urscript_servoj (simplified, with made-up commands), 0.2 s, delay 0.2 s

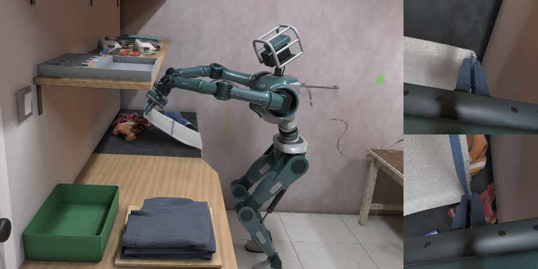R joints 103 11 -108 48 -94 58 -49, 733 -115 987, 59 0 -81, 81 1 59, 4. L joints 101 13 -103 48 82 -60 -49, 735 124 988, 59 0 -81, 81 1 59, 4. Torso joints 327. Base. Camera 549 2083 1516, -6 -95 -31, -100 4 6
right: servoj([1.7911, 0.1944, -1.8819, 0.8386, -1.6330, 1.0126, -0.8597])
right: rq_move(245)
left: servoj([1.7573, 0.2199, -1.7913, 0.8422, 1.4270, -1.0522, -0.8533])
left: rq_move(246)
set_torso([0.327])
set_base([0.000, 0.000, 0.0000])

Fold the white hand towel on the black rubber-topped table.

right: servoj([1.7909, 0.1970, -1.8839, 0.8422, -1.6431, 0.9959, -0.8506])
right: rq_move(255)
left: servoj([1.7560, 0.2192, -1.7948, 0.8423, 1.4130, -1.0392, -0.8465])
left: rq_move(255)
